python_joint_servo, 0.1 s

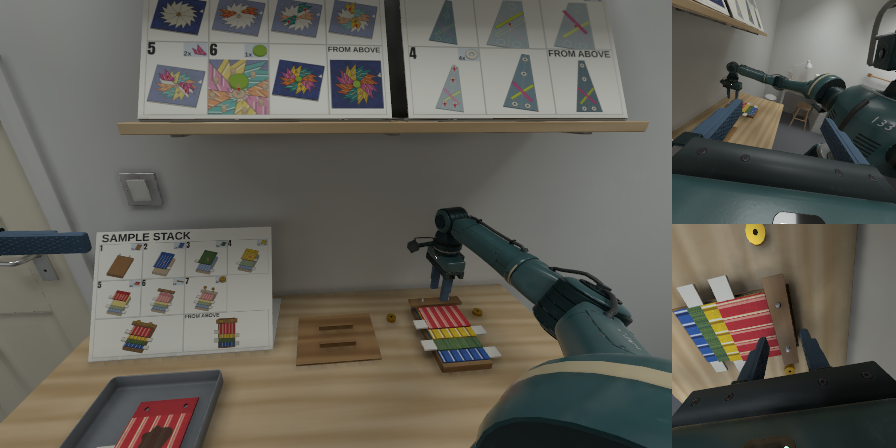R joints 46 67 -30 60 67 -97 -80, 434 -615 85, -1 0 -100, 89 -46 -1, 44. L joints 57 23 -18 96 -52 88 -37, 397 61 414, -39 -92 -7, -92 39 3, 110. Torso joints 411. Base. Camera 106 -52 535, 76 -51 -39, -56 -83 0
right.servo_j([0.794, 1.165, -0.526, 1.045, 1.165, -1.696, -1.392])
right.gripper.move(0.044)
left.servo_j([0.988, 0.396, -0.316, 1.681, -0.901, 1.533, -0.642])
left.gripper.move(0.110)
torso.move(0.411)
base.move(0.000, 0.000, 0.000)

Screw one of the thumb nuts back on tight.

right.servo_j([0.814, 1.195, -0.523, 0.997, 1.172, -1.713, -1.518])
